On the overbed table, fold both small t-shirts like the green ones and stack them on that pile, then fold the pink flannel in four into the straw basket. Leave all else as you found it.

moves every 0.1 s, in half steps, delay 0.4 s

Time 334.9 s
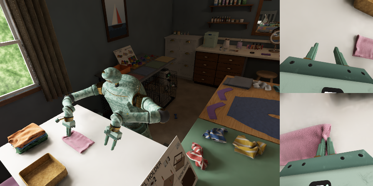C530 R346732495486593467419509558007e326695578 L439712443465589471419486557051e530670467

R502504499
R504492499499498498500
R506478498496498495497
R506466498496500493500
R506464498496500495500
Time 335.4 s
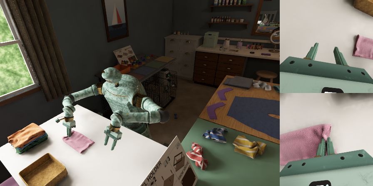C530 R347731494487594467419509558007e327694577 L439712443465589471419486557051e530670467

R504478499
hold
hold
R500502500
hold
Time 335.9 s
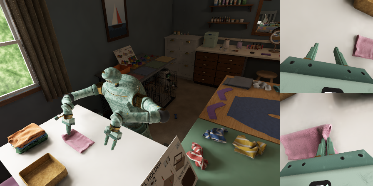C530 R348724493491593465419514557006e326691577 L439712443465589471419486557051e530670467

R506494498
R514480491501500502500
R521470487499500504500
R525466486500500506500
R528468483502500508500
R536470476502500508500
R544470473503500510500
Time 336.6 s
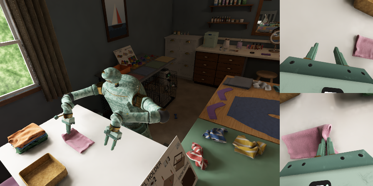C530 R350721492490593465419513557006e327688574 L439712443465589471419486557051e530670467

R546468473503500510500
R545474471503500510500
R547488470504500511500
R549496470504500511500e547480449
R549498470504500511500e549484451
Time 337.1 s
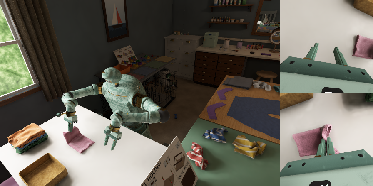C530 R360712485482593467418505558006e334679563 L439712443465589471419486557051e530670467

R547504470504500511500
R545518471504500511500
R546528473504500511500
R546530473504500511500
R540530475504498511500
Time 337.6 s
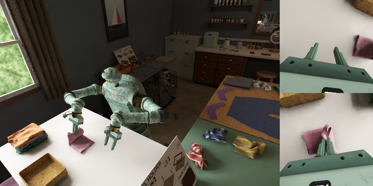C530 R372709477474592470419496558006e346673550 L439712443465589471419486557051e530670467

R531534479503498510500
R526536483502500508500
R527536485502500508500
R525538486
R519544488502500506500
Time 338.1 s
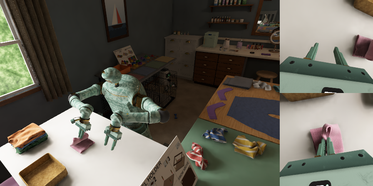C530 R383717470465590474419485557006e359675540 L439712443465589471419486557051e530670467

R510536493
R508518498
hold
hold
hold
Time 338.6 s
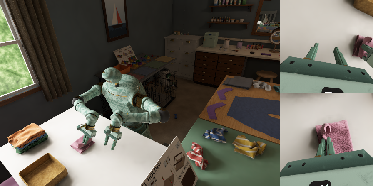C530 R389727466460589476420479557006e367680535 L439712443465589471419486557051e530670467

R501504497499500496500
R504504492496500493506
R504504492496500493500
R505502490493500492507
R511502488493500490500
R517502488494500487506
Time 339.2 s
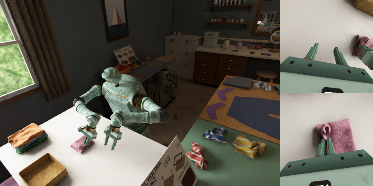C530 R390728465462589475420482557012e367681535 L439712443465589471419486557051e530670467

R519500488494500487500
R520500485494500487500
R522502484492500488500
R524502484491500486500
R527502485491498486500
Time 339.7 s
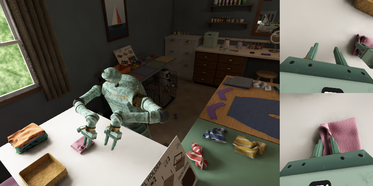C530 R392728462470591471419492558025e366683536 L439712443465589471419486557051e530670467

R525498486489498487503
R515484495493500490500
R501470504494500494500
R497462509496500493500
R497464509496500493500
